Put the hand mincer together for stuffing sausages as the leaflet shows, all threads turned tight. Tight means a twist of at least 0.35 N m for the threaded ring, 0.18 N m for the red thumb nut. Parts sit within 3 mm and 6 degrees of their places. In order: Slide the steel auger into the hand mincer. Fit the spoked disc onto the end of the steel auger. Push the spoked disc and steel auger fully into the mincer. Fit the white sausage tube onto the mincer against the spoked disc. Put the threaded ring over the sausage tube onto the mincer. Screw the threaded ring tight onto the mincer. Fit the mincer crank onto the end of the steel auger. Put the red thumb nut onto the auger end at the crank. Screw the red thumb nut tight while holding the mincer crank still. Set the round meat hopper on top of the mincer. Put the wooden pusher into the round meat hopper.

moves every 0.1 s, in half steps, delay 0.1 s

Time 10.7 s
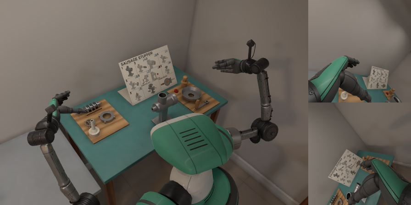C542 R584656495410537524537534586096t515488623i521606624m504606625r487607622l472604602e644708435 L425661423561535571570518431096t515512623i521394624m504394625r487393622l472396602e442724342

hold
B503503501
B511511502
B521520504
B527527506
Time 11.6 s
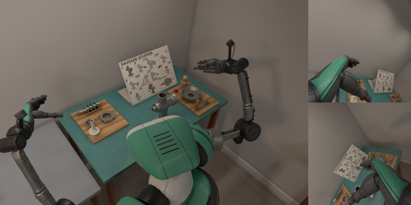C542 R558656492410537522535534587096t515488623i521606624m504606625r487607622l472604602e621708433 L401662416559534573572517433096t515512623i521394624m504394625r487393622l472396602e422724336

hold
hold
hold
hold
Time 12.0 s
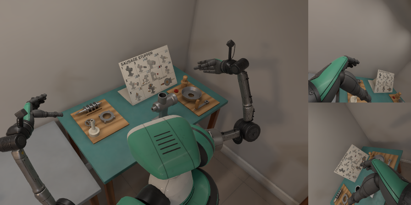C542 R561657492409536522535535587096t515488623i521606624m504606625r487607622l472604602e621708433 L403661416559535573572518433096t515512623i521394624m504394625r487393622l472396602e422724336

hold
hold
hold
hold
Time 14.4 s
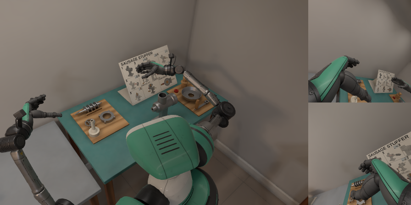C542 R483690519414531459455496589070t515504624i521589625m504589625r488590622l473592608e597707466 L402662416559535573572518433096t515512623i521394624m504394625r487393622l472396602e422724335

R409556519520488489500
R409556519520488487500
R406556517520488485500
R408558515519490483500
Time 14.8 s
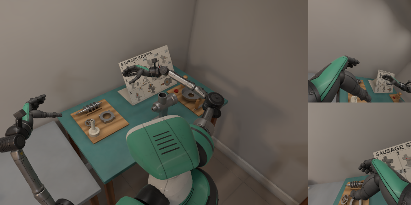C542 R464703523422544456446488583070t515504624i521589625m504589625r488590622l473592608e582701475 L402661416559535573572518433096t515512623i521394624m504394625r487393622l472396602e422724335

R410562513519492481500
R410562509517494477500
R410564507517494473500e405476519
R412564503517496469500e402474511
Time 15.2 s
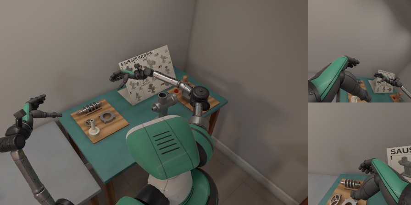C542 R444717525433562458439487578070t515504624i521589625m504589625r488590622l473592608e563696480 L402661416559535573572518433096t515512623i521394624m504394625r487393622l472396602e422724335

R416562499519498467500e402476503
R422562496517500467500e398478497
R424560494517502465500
R428562492517502463500
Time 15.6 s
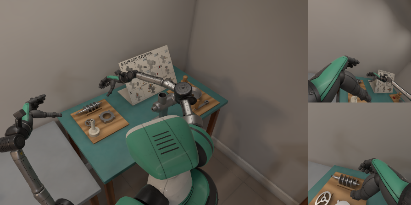C542 R428732525451581466436493576070t515504624i521589625m504589625r488590622l473592608e541692480 L402661416559535573572518433096t515512623i521394624m504394625r487393622l472396602e422724336

R430562494515502466500
R440552496511504472500
R454538493509502478500
R476520495506502488500
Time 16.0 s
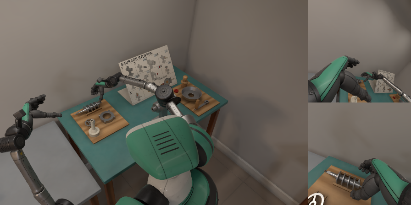C542 R416743524470592474436500576070t515504624i521589625m504589625r488590622l473592608e519694473 L402662416559535573572518433096t515512623i521394624m504394625r487393622l472396602e422724336

hold
R502500500502500500500
hold
hold
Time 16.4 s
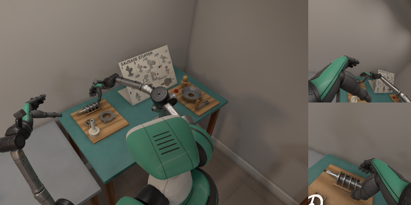C542 R415744524471593476436500577070t515504624i521589625m504589625r488590622l473592608e517694472 L402661416559535573572518433096t515512623i521394624m504394625r487393622l472396602e422724336

hold
hold
R500498500
hold
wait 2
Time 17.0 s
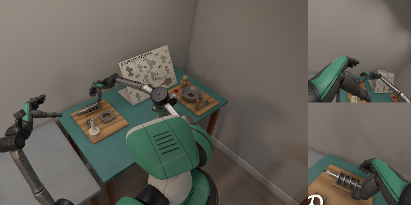C542 R415744524471593476436500577070t515504624i521589625m504589625r488590622l473592608e517694472 L402662416559535573572518433096t515512623i521394624m504394625r487393622l472396602e422724336

R494524494498502500500
R490548492496502500500
R492560494
R498554498
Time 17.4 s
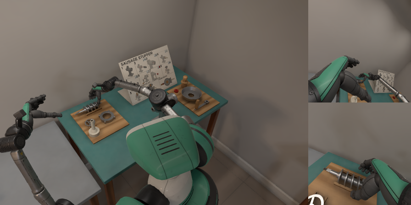C542 R413753523471592474437501577070t515504624i521589625m504589625r488590622l473592608e515699471 L402662416559535573572518433096t515512623i521394624m504394625r487393622l472396602e422724336

R502534500
hold
hold
hold
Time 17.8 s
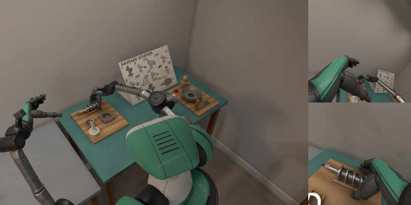C542 R413757523471592475437501577070t515504624i521589625m504589625r488590622l473592608e514701471 L402661416559535573572518433096t515512623i521394624m504394625r487393622l472396602e422724336

Rt500503500i500496500m500497500r500497500l500494501
Rt500505500i500493500m500495500r500495500l500492501
Rt500505500m500495500r500495500l500493501
Rt500505500i500494500m500495500r500495500l500495500
Rt500505500i500494500m500495500r500495500l500495500
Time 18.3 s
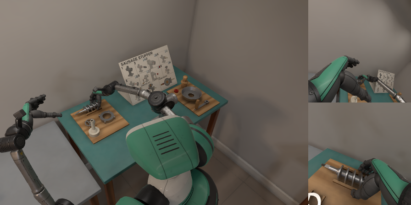C542 R413757523471592475437501577060t515509624i521583625m504584625r488585622l473584609e514701471 L402662416559535573572518433096t515512623i521394624m504394625r487393622l472396602e422724336

Rt500505500m500495500r500495500
Rt500504500i500495500m500495500r500495500l500495500
Rt500504500i500495500m500495500r500495500l500495500
Rt500504500m500495500r500495500l500495500
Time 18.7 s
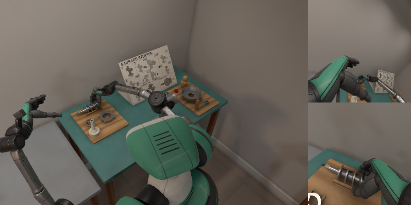C542 R413757523471592475437501577048t515514624i521576625m504578625r488579622l473577609e514701471 L402662416559535573572518433096t515512623i521394624m504394625r487393622l472396602e422724336

Rt500504500i500496500m500495500r500499500l500495500
Rt500504500i500496500m500495500l500495500
Rt500504500m500495500l500495500
Rt500504500i500496500m500495500l500495500
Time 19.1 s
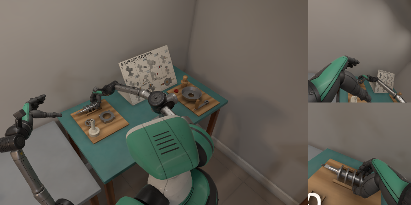C542 R413757523471592475437501577038t515519624i521571625m504572626r488578622l473571609e514701471 L402662416559535573572518433096t515512623i521394624m504394625r487393622l472396602e422724336

Rt500505500i500496500m500494500l500495500
Rt500505500m500494500l500495500
Rt500505500i500496500m500494499l500495500
Rt500505500i500495500m500494499l500495500
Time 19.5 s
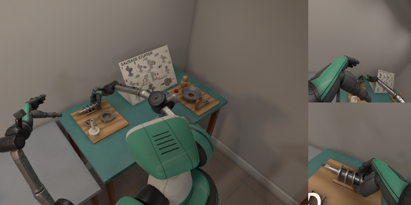C542 R413757523471592475437501577030t515523625i521568625m504566626r488578622l473565609e514701471 L402662416559535573572518433096t515512623i521394624m504394625r487393622l472396602e422724336

Rt500505500m500494499l500495500
Rt500506500i500494500m500494500l500495500
Rt500507500i499494500m500494500l500495500
Rt500508499i499493499m501494499l500495500
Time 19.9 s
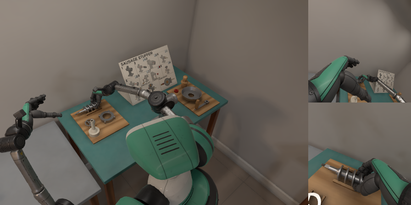C542 R413757523471592475437501577025t515524625i522565626m503562626r488579622l472558609e514701471 L402662416559535573572518433096t515512623i521394624m504394625r487393622l472396602e422724336

Rt500509499i499491499m501499499l500495500
Rt500509499
Rt500510499i499491499
Rt500510499i499496499
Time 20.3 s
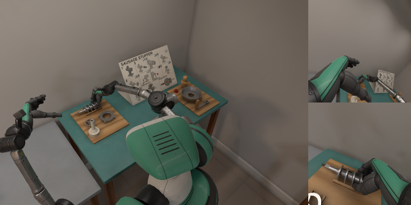C542 R413757523471592475436501577023t515525626i522563627m504562626r488579622l472554610e514701471 L402662416559535573572518433096t515512623i521394624m504394625r487393622l472396602e422724336

Rt500514496i499490497m500495498l501501500
Rt502530489i498481493m501490496r500496499
Rt504543480i498473489m501486494r500494499
Rt506545478i498471487m501485493r500493499l500499499
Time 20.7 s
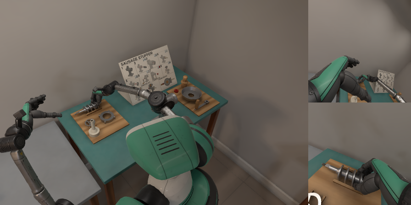C542 R413757523471592475436501577020t515528625i521562627m503563626r488578622l472555610e514701471 L402662416559535573572518433096t515512623i521394624m504394625r487393622l472396602e422724336

Rt506543479m501484493l500498499
Ri500470486r500494499l500498499
Rm502484492l500497499
hold
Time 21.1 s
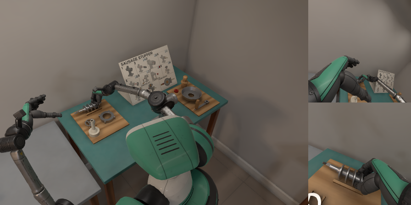C542 R413757523471592475436501577018t514530624i521562627m502562626r487576621l472554609e514701471 L402662416559535573572518433096t515512623i521394624m504394625r487393622l472396602e422724336

R500498498
R500480498l499499500
R504456500e506472504
R518430501498500504500e530454513
R540420501496500506500
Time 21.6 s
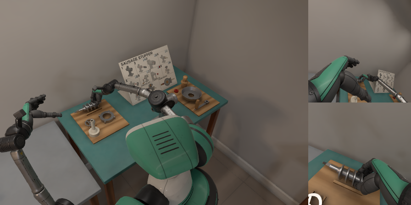C542 R414752523471592475436501577018t515530625i521562627m502562626r487576621l471554609e517696473 L402662417559535573572518433096t515512623i521394624m504394625r487393622l472396602e422724336

R570430506496498512500
R592446507496496516500
R604456507497496518500
R604456505495496518500e629496516
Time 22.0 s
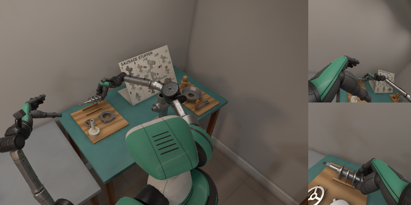C542 R429738524463589473435497576018t515530625i521562627m502562626r487576621l471554609e542689480 L402662416559535573572518433096t515512623i521394624m504394625r487393622l472396602e422724336

R604456505495496518500l499500500
R604456505496496516500
R606460507496496516500
R604460509494496516500
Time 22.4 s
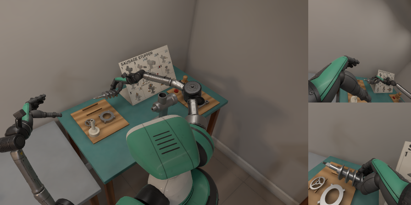C542 R449730525454584470435491575018t514530625i521562627m502562626r487576621l471554609e561691480 L402662416559535573572518433096t515512623i521394624m504394625r487393622l472396602e422723335

R606462509494496516500
R608464509496496514500
R608466509498496512500
R608470509498496512500
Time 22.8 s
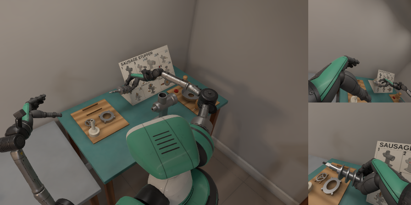C542 R474722528445577467434485574017t514530625i521562627m502562626r487576621l471554609e585701474 L402662416559535573572518433096t515512623i521394624m504394625r487393622l472396602e422723335

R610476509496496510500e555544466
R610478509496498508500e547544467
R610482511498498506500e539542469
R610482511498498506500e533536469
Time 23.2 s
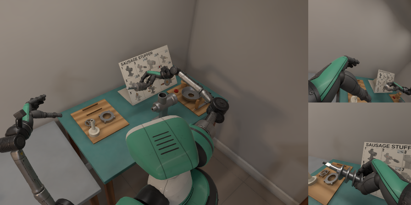C542 R497717530441573465434482573017t514530625i521562627m502562626r487576621l471554609e596711466 L402662417559535573572518433096t515512623i521394624m504394625r487393622l472396602e422724336

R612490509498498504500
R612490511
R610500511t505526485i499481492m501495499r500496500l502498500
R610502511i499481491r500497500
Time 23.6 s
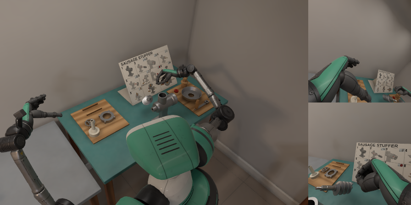C542 R521715532439571464434480573000t515547619i520553624m504550621r487570620l470554609e602716461 L402661416559535573572518433096t515512623i521394624m504394625r487393622l472396602e422724336

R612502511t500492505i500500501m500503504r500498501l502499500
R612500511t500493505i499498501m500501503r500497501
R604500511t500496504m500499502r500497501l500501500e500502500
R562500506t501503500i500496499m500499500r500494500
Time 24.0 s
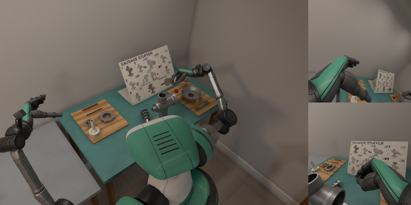C542 R545715535439571464434480573000t514542624i521553626m504553625r487567622l473552609e603718459 L402661416559535573572518433096t515512623i521394624m504394625r487393622l472396602e422724336

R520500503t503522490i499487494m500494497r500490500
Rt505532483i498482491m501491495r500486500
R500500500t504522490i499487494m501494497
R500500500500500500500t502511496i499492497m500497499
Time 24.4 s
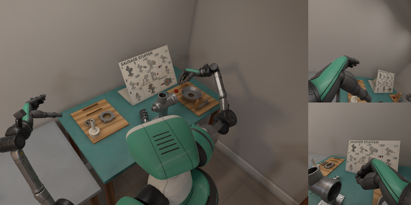C542 R550715535439571464434480572000t514548622i523551625m504551624r487555622l473553609e603718459 L402662416559535573572518433096t515512623i521394624m504394625r487393622l472396602e422724336

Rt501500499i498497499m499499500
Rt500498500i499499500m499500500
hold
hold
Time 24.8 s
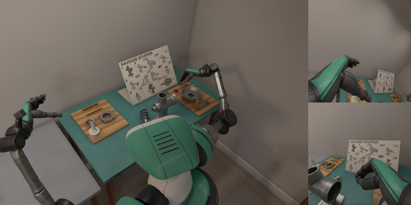C542 R550715535439571464434480572000t514544623i522552626m503551625r487551622l473553609e603718459 L402662416559535573572518433096t515512623i521394624m504394625r487393622l472396602e422724336

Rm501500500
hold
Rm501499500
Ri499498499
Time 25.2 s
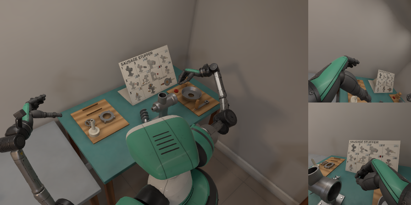C542 R550715535439571464434480572000t514544623i522552626m504551625r487551622l473553609e603718459 L402661416559535573572518433096t515512623i521394624m504394625r487393622l472396602e422724336

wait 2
R490508502506494504500t501501500i500499500m500501500r500501500
R478518507512486508500t500490502i501509502m499511502r499511502l498510502
R468526511518478511500t500472502i501526502m499526502r499526502l497523503
R460530511522474511500t500463501i500532500m500534500r500535500l499529501
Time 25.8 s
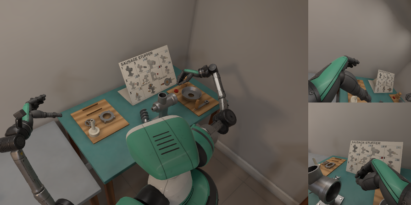C542 R546718536439571464430473566004t514538624i522557627m504557626r487557623l471559611e601717461 L402661416559535573572518433096t515512623i521394624m504394625r487393622l472396602e422724336

R452530507522472509500t500471499i499522499m500525499l501523498e479478523
R444526502522472507500i499515498m501514499r501514498l501514497
R434520494522470503500t501494499m500505499r501505499l502509497
R428514488522470499500t501498500i499504499
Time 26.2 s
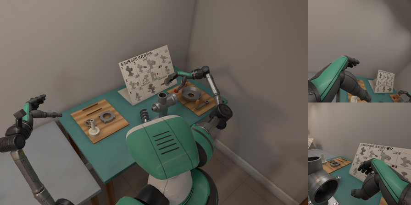C542 R535724537442573463420459544067t514505624i522587626m504588626r487588622l472586610e596712467 L402661416559535573572518433096t515512623i521394624m504394625r487393622l472396602e422724336

R419508480520470491500
R413506473518472487500m500501500
R411504467515472484500
R415508465515474480500
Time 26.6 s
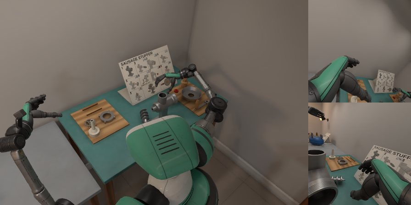C542 R518727532456582462410460519070t515504624i521589626m504589625r488590622l473589609e588705472 L402661416559535573572518433096t515512623i521394624m504394625r487393622l472396602e422724336

R421514462511474478500
R429524460507476474500
R439532460505478472500
R449540460501480470500e457490517 Le500500500
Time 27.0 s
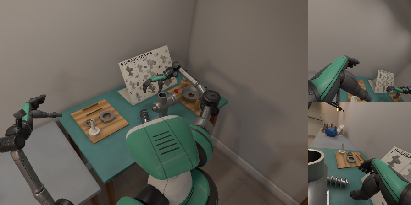C542 R502732524480591463403477498071t515504624i521589626m504589625r488590622l473589609e579698476 L402662416559535573572518433096t515512623i521394624m504394625r487393622l472396602e422724336

R457548459497482468500
R463552461497484468500
R471540469499488474500
R479530477497492480500
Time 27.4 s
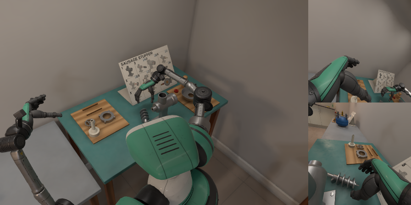C542 R494742515507592461401501485071t515504624i521589626m504589625r488590622l473589609e569697479 L402662416559535573572518433096t515512623i521394624m504394625r487393622l472396602e422724336

R490516488498496490500
R498504496
hold
R502498500502500500500
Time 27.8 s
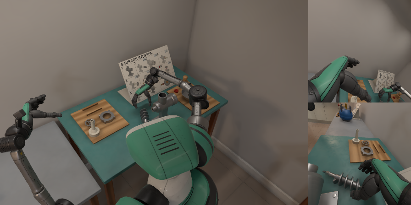C542 R492745513514591460402507482071t515504624i521589626m504589625r488590622l473589609e567697480 L402662416559535573572518433096t515512623i521394624m504394625r487393622l472396602e422724336

hold
R500498500500500500500
hold
hold
hold
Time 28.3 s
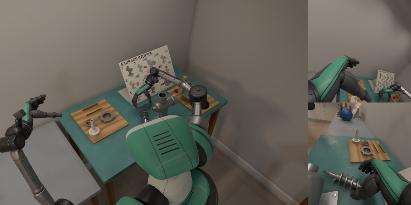C542 R492745513514591460402507482071t515504624i521589626m504589625r488590622l473589609e567696480 L402662416559535573572518433096t515512623i521394624m504394625r487393622l472396602e422724336

hold
R500522498
R498542496
R500546498500500498500
R502542500
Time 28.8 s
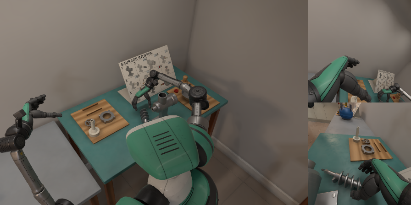C542 R492752512514591460402508482071t515504624i521589626m504589625r488590622l473589609e566698480 L402662416559535573572518433096t515512623i521394624m504394625r487393622l472396602e422724336

R504540500
R504536500
R502522500
hold
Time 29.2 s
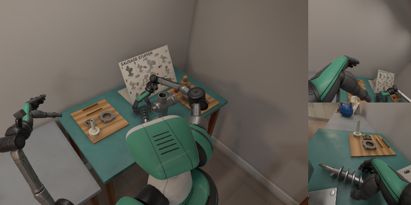C542 R492760512515591460402508482071t515504624i521589626m504589625r488590622l473589609e566700480 L402661416559535573572518433096t515512623i521394624m504394625r487393622l472396602e422724336

hold
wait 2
Rt500504500i500498500m500497500r500498500l499499500
Rt500506500i500496500m500495500r500496500l499497500
Ri500496500m500495500r500496500l499498500
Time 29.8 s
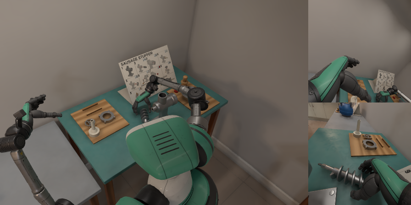C542 R492760513515591460402508482067t515506624i521588626m504588625r488589622l473587610e566700480 L402661416559535573572518433096t515512623i521394624m504394625r487393622l472396602e422724336

Rt500505500i500496500m500495500r500495500l499500499
Rt500505500i500496500m500495500r500495500l499502498
Ri500496500m500495500r500495500l499503498
Rt500504500i500495500m500495500r500495500l499507498
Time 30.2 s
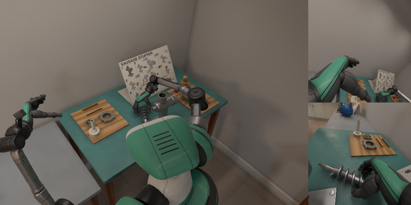C542 R492760512515591460402508482055t515512624i521583626m504581625r488582622l473584610e566700480 L402662416559535573572518433096t515512623i521394624m504394625r487393622l472396602e422724336

Rt500504500i500495500m500495500r500495500
Rt500504500i500495500m500495500r500495500
Rt500504500i500495500m500495500r500495500
Rt500504500i500495500m500495500r500495500
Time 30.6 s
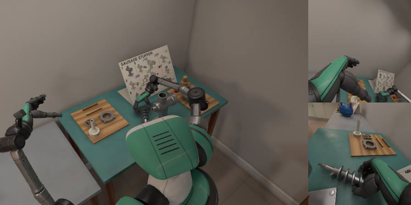C542 R492760512515591460402508482044t515517624i521577626m504575625r488576622l472591609e566700480 L402662416559535573572518433096t515512623i521394624m504394625r487393622l472396602e422724336

Ri500494500m500495500r500495500
Rt500503500i500494500m500495500r500494500
Rt500503500i500494500m500495500r500494500
Rt500504500i500500499m500495500r500494500
